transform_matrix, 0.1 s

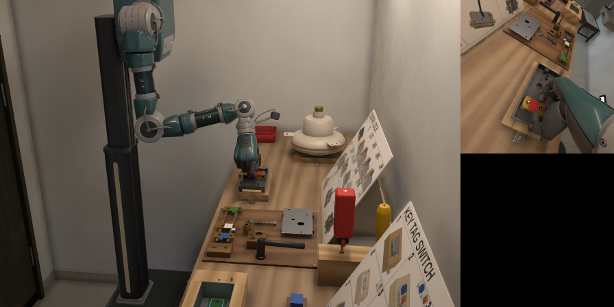R 443 -203 31, 16 17 -97, -3 -98 -18, 11, tips 17 29 107, 18 64 108, 6 44 65, -10 43 58, -21 41 52. Base. Camera 611 -1783 693, -15 93 -35, 99 15 -2
matrix: 0.986 -0.028 0.161 0.443 -0.056 -0.983 0.173 -0.203 0.154 -0.179 -0.972 0.031; gripper: 0.011; thumb: 0.017 0.029 0.107; index: 0.018 0.064 0.108; middle: 0.006 0.044 0.065; ring: -0.010 0.043 0.058; little: -0.021 0.041 0.052
base: 0.000 0.000 0.000

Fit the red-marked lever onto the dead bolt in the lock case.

matrix: 0.987 -0.028 0.159 0.443 -0.061 -0.977 0.205 -0.203 0.149 -0.212 -0.966 0.028; gripper: 0.000; thumb: 0.018 0.031 0.105; index: 0.018 0.061 0.107
